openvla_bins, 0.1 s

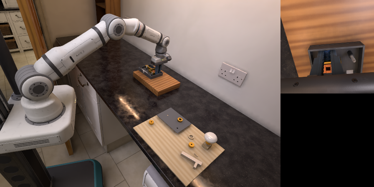R 122 -147 1144, -7 80 60, -81 30 -50, 13. Base. Camera 631, 7 -80 -60

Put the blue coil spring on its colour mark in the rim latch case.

128 128 128 128 128 128 64 128 128 128
